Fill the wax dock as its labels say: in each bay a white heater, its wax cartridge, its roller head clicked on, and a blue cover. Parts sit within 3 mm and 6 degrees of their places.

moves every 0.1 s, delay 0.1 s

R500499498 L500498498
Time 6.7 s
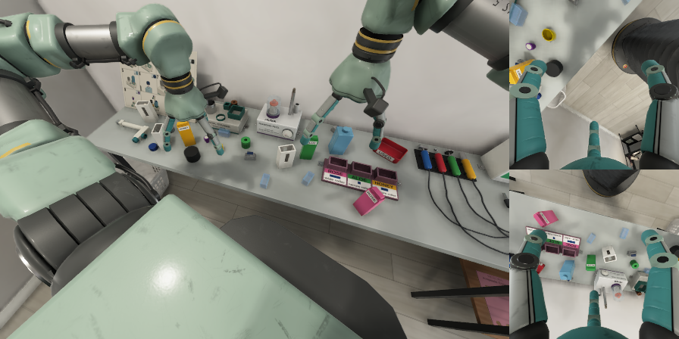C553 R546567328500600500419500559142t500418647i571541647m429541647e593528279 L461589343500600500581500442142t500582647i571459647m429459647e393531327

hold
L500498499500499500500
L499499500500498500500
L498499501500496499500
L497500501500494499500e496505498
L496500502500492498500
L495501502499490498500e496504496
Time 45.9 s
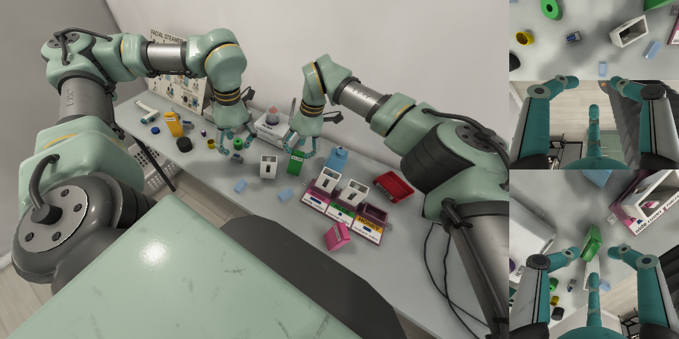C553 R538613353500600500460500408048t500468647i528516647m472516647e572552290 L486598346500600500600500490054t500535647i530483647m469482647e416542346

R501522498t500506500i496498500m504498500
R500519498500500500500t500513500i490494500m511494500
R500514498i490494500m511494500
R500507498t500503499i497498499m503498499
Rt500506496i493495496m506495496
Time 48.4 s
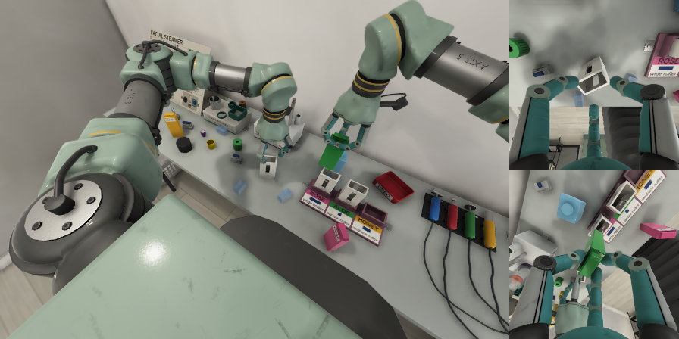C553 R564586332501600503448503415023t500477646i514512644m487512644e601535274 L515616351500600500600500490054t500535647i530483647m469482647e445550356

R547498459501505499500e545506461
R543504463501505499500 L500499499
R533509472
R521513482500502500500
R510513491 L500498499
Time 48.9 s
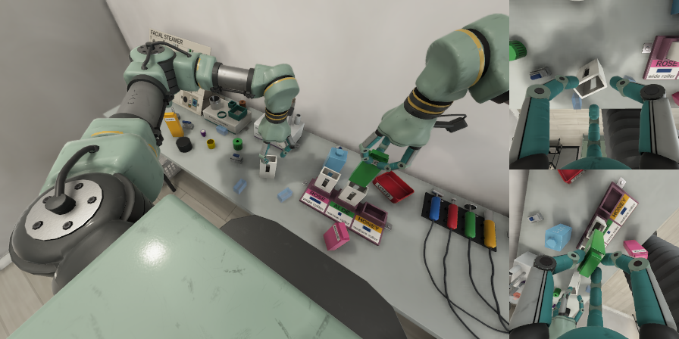C553 R578588320502600504443504418023t500477646i514511644m487511644e616538260 L515616352500600500600500490054t500535647i530483647m469482647e445550356

R503510495499501500500
R500505498
hold
hold
hold
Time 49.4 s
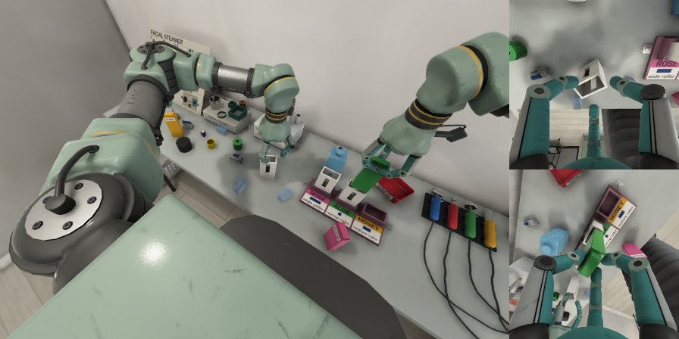C553 R579591319502600503442504418023t500477646i514511644m487511644e617540260 L515616351500600500600500490054t500535647i530483647m469482647e445550356

R500499498501500499500
R500500499502500499500
R499501500503500498500i491489494
R499503500
R499504499
R500505498
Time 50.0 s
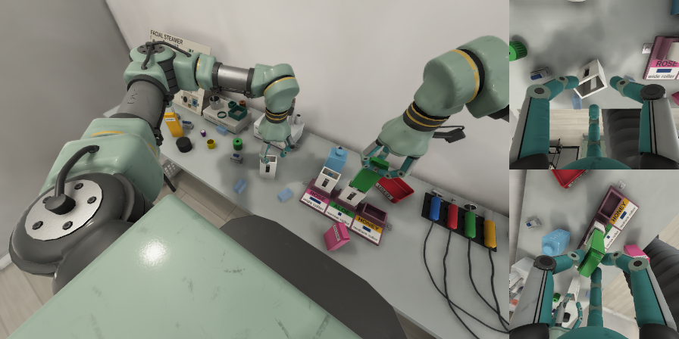C553 R579592320504600505442507418023t500477646i514511644m487511644e617541260 L515616351500600500600500490054t500535647i530483647m469482647e445550356

R500505498
R501503498
hold
hold
Rt500516493i492489494m508488494
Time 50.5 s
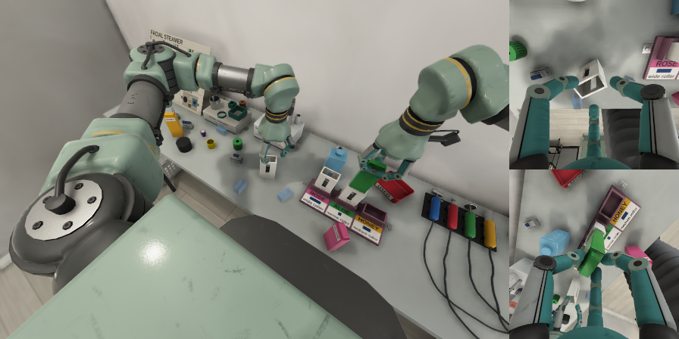C553 R579594320504600505443507418023t500477646i514511644m487511644e617542259 L515616351500600500600500490054t500535647i530483647m469482647e445550356

hold
hold
R500505498t500514494i493489495m507489495 L500504498
R500513498i495490495m505490495 L500510498
R500526498t500513495i495491496m505490496 L500515498
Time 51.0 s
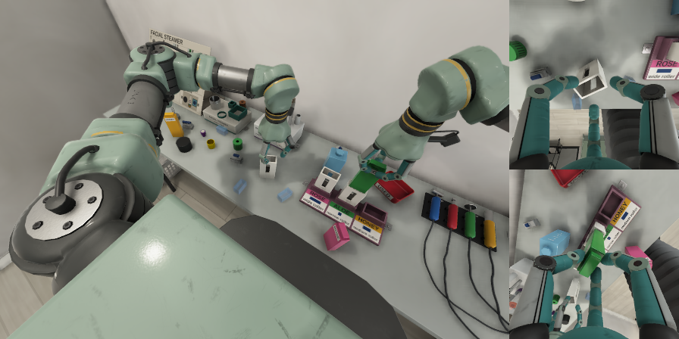C553 R579597320504600505442507419023t500476646i514511644m487511644e618544259 L515618351500600500600500490054t500535647i530483647m469482647e445551356

R500534499t500513495i496491497m504491496 L500516499t500495500i496502500m504502500
R500540499t500512495 L500514499t500491500i493504500m507504500
R500539499i497492497m503492497 L500510499t500496499i494503499m505503499
R499532498 L500505498t500497500i497501500m503502500
R499523498t500509496i497495498m503495498 Lt500495500i495502500m504503500
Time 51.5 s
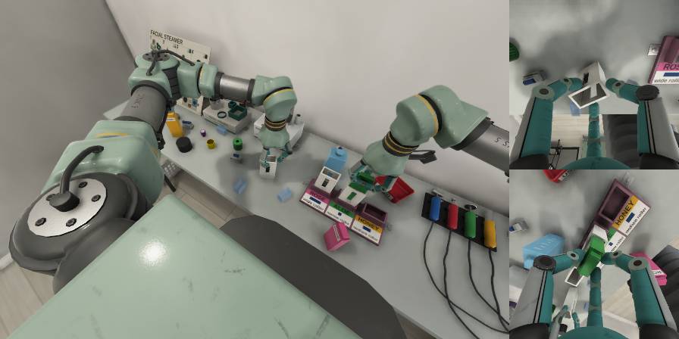C553 R579612320504600505442507418024t500476647i514511644m486511644e618554259 L515623351500600500600500490042t500529646i525486646m475485646e446554356

R499512498t500503499i499498499m501498499 Lt500496500i496502500
R500505498t500499500i501500500m499500500 Lt500499500i499501500m501501500
Rt500498500i502501500m498501500 L499499499t500497498i494503497m506503497
Rt500497500i503501500m497501500 Lt500493497i489506495m511506495
Rt500496499i504502500m496502500 L500499499t500490496i487507494m513507494
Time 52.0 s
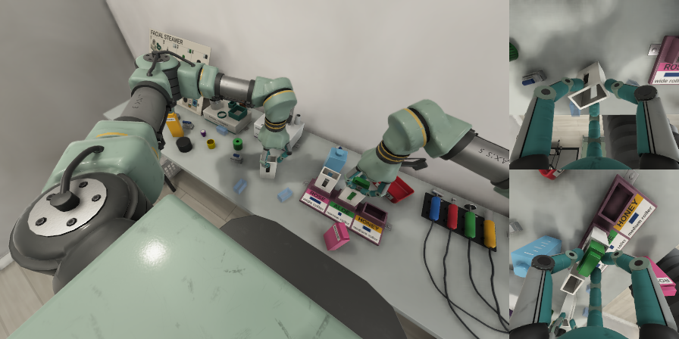C553 R579616320504600506443507418029t500472647i516512644m484512644e618556259 L515623352500600500600500490036t500526646i523487646m477488646e446554356

Rt500496500i508503502m492503502 Lt500491497
Rt500498500i507503502m492502502 Lt500492497
Ri506502502m493502502
Ri504501501 Lm512505495
R500495499m497500501 L500494499
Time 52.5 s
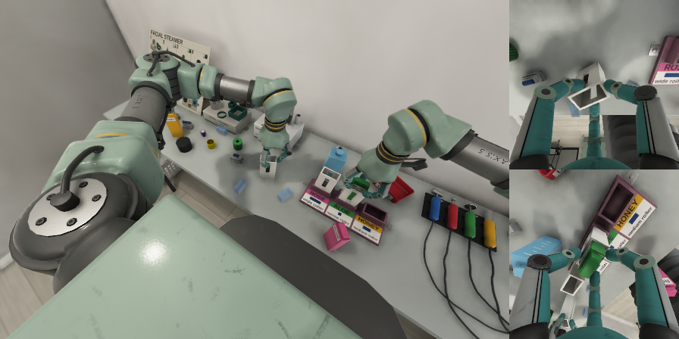C553 R579616320504600505443507418042t500469647i524515646m476515646e618556259 L515623351500600500600500490035t500525646i522488646m477488646e446554356

R500489499 L500487499
R503480493500503500500 L506475495500502500500
R508473481500509501500 L518463489500504500500
R515471467499515501500 L531455482500507501500
R521473456499519501500 L541450477501509501500
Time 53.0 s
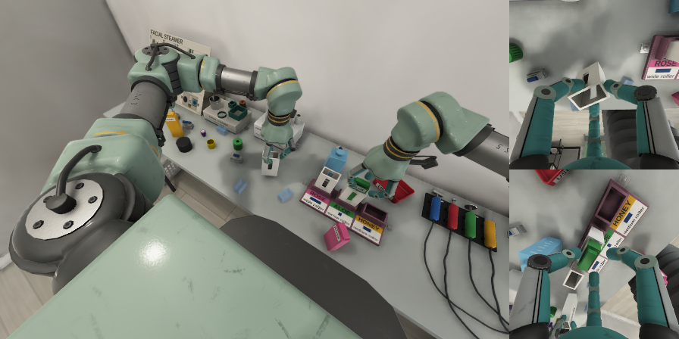C553 R581608315504600505436506423043t500469647i525515646m474515647e621552255 L520613349500600500599500487035t500525646i522488646m477487646e451548356

R524478449499522501500t500499500i502501500m498501500 L546450474501510501500
R525482447499523502500e525500456 L548451473500510500500
R524486446498523502500 L549454472500510500500
R524488446498523502500t500499500m499501500 L550455472500510500500
R524490445498523501500i501500500 L551458471500510500500
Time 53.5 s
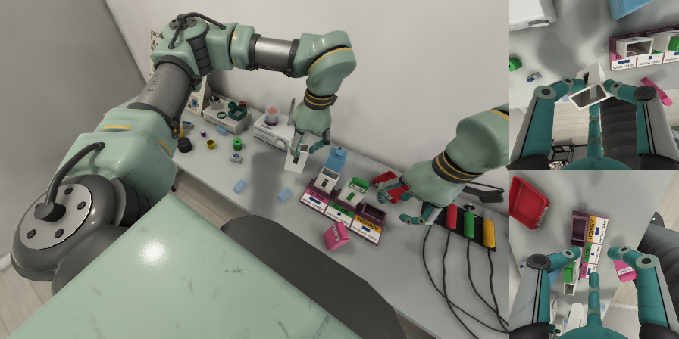C553 R591602294503600502415504448047t500468647i527516646m473516647e631551237 L540594339499600500596501472035t500525646i522488646m477487646e472536355

R525493445499523501500 L553461470500510500500
R525494445499523501500 L555465469500510500500
R525495445499523502500 L557470468500510500500
R523496448499522502500 L559476468500510499500e560487470
R520497453499519502500 L560482467500510499500e562491465
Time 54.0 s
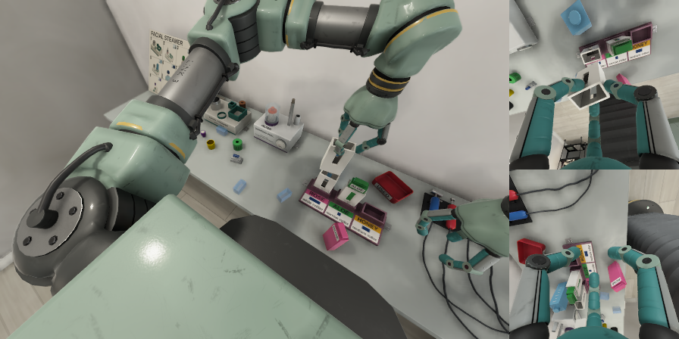C553 R601599271501600501402501480048t500468647i528516646m472516647e637552211 L564580326499600500591501458035t500525646i522488646m477487646e497525346

R515498463499515501500 L560490467500510499500e561498462
R511498474 L560498467500510500500i488505495
R506499484500504500500 L558510469500510500500
R502499492 L554523471500509499500
L545538475500507499500
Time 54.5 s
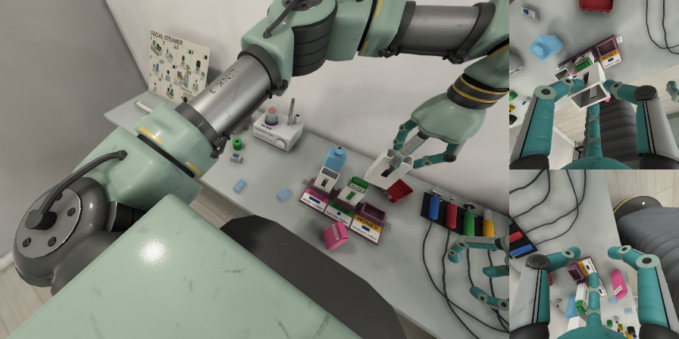C553 R606599260500600501400500493048t500468647i528516646m472516647e637552198 L589581312499600500584501445035t500525646i522487646m477487646e521526328

L534551481
L521559488
L510560494
L503552497
L499540498
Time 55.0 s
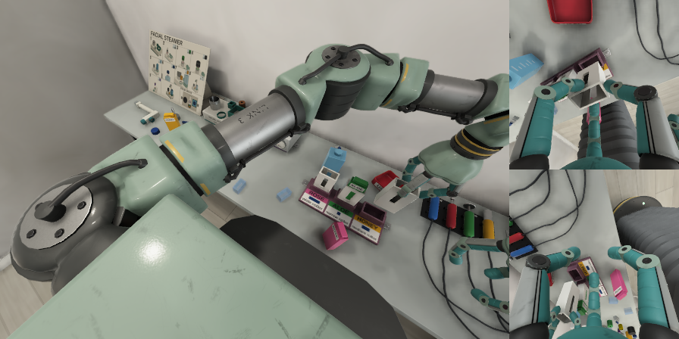C553 R606599260500600501400500493048t500468647i528516646m472516647e637552198 L599604307499600500582501443035t500525646i522487646m477487646e530541321

L498526499
L498515499
L498507500
hold
hold
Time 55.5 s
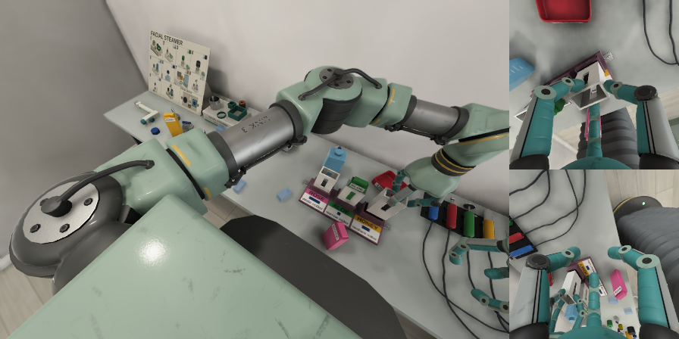C553 R606599260500600501400500493048t500468647i528516646m472516647e637552198 L599612307499600500582501443035t500525646i522487646m477487646e531546322

hold
L498498499
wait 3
R498498500
R497498501 L497498500
R497498502 L496498500
hold
L497498500
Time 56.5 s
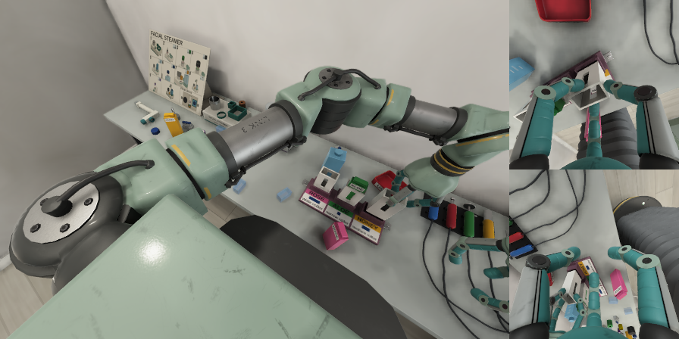C553 R606599260500600501400500493048t500468647i528516646m472516647e637552199 L599612307499600500582501443035t500525646i522487646m477487646e530546322

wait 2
L498499500
L498501500500501500500
L497503501
L497505501
L498505500
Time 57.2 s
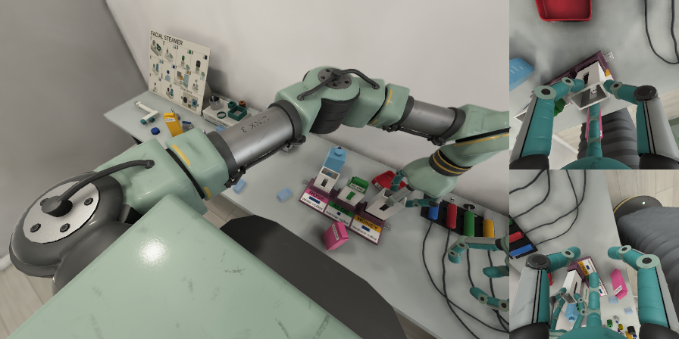C553 R606599260500600501400500493048t500468647i528516646m472516647e637552199 L599613307499600500581501442035t500525646i522487646m477487646e530547322

L498505500
L498504499i487504495
hold
hold
L498499500
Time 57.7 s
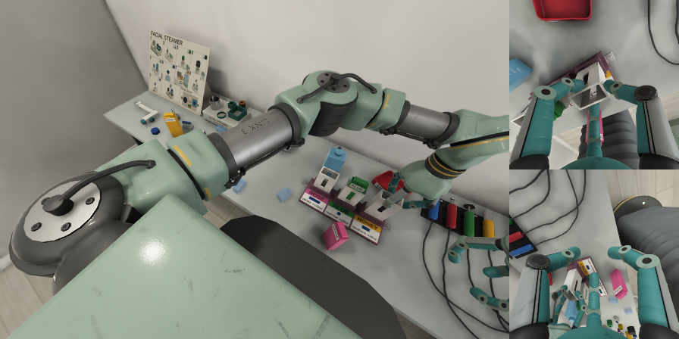C553 R606599260500600501400500493048t500468647i528516646m472516647e637552199 L599616307499600500581501442035t500525645i522487646m477487646e530548322

hold
hold
L498504499
L498508499
L498512499
L498511500t500495498i491504496m510504496
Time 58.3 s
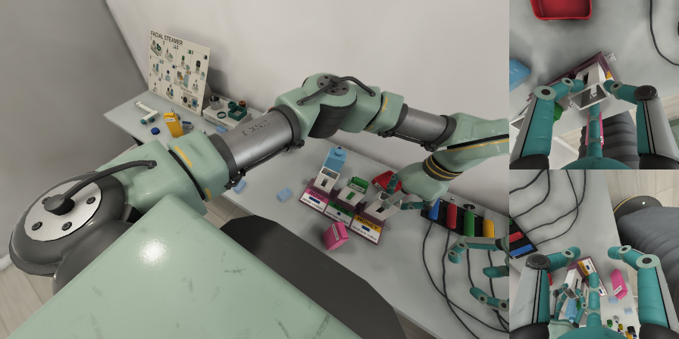C553 R606599260500600501400500493048t500468647i528516646m472516647e637552199 L599618307499600500581501442035t500525645i522487646m477487646e530550322

L498507500t500498499i497501499m503501499
L498504500t500501500i501500500m499500500
Lt500502500i502499500m498499500
Lt500503500i503498500m498499500
Lt500504500i503498500m497498500
Lt500507500i506497500m495496500
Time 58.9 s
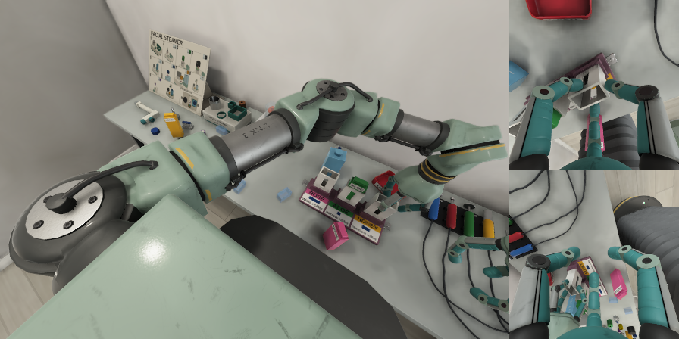C553 R606599260500600501400500493048t500468647i528516646m472516647e637552199 L599621308499600500581501442042t500528646i525485646m474486646e530552322

Lt500507501
hold
R495499501 L498494499
R490499503 L498487499
R480499509 L495475501500497499500e499489503
